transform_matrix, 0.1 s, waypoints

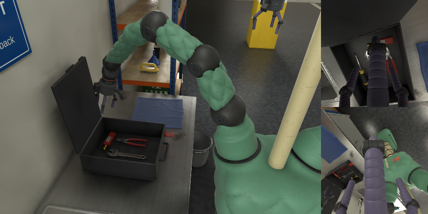R 495 4 598, 0 0 -100, 0 -100 0, 102. L 277 731 251, -4 26 -96, 99 15 0, 75. Camera -661 302 927, 82 13 -56, 16 -99 0
right matrix: 1.000 -0.001 -0.003 0.495 -0.001 -1.000 -0.002 0.004 -0.003 0.002 -1.000 0.598; gripper: 0.102
left matrix: -0.147 0.988 -0.040 0.277 0.952 0.153 0.265 0.731 0.268 0.000 -0.963 0.251; gripper: 0.075

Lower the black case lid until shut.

right matrix: 1.000 -0.001 -0.001 0.495 -0.001 -1.000 -0.001 0.004 -0.001 0.001 -1.000 0.598
left matrix: 0.050 0.997 -0.052 0.263 0.932 -0.028 0.362 0.738 0.360 -0.066 -0.931 0.342
